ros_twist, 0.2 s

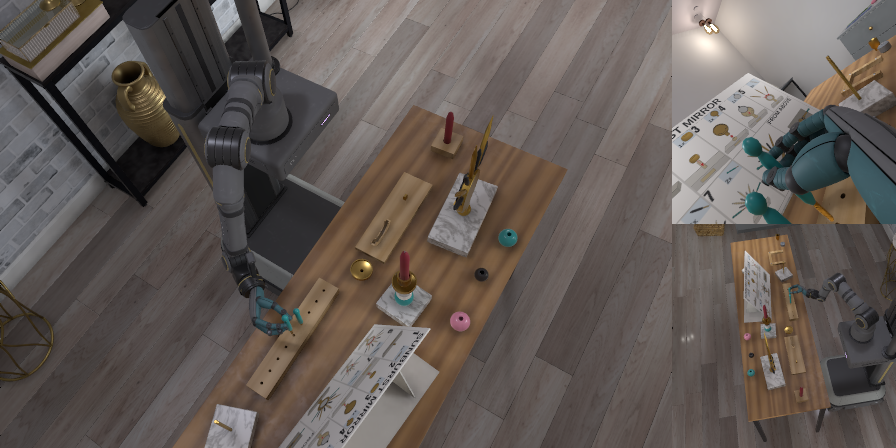R 424 -424 867, 99 17 0, 17 -99 0, 9, tips 12 27 105, 19 49 105, 3 49 105. Base. Camera 851 -629 2103, -33 34 -88, 83 55 -10

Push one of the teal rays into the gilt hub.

twist: {linear: {x: 0.034, y: -0.007, z: 0.138}, angular: {x: 0.09, y: 0.02, z: 0.06}}
gripper: {position: 0.000}
thumb: {thumb_x: 0.000, thumb_y: 0.000, thumb_z: 0.000}
index: {index_x: 0.000, index_y: 0.000, index_z: 0.000}
middle: {middle_x: 0.000, middle_y: 0.000, middle_z: 0.000}
cmd_vel: {linear: {x: 0.000, y: 0.000}, angular: {z: 0.00}}
